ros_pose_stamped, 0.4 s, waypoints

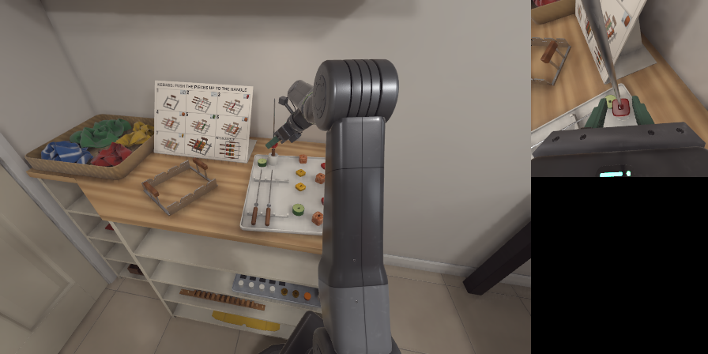R 502 521 226, -11 66 -74, 99 16 0, 45. Base. Head 40 39. Camera -102 57 673, 60 49 -63, 64 -77 0
pose: {position: {x: 0.5019, y: 0.5206, z: 0.2257}, orientation: {x: -0.607, y: -0.709, z: -0.231, w: 0.274}}
gripper: {position: 0.0445}
base: {forward: 0.0000, left: 0.0000, turn_left: 0.000}
head: {pan: 0.691, tilt: 0.681}

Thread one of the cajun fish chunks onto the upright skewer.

pose: {position: {x: 0.5029, y: 0.5162, z: 0.2257}, orientation: {x: -0.607, y: -0.709, z: -0.231, w: 0.274}}
head: {pan: 0.689, tilt: 0.681}
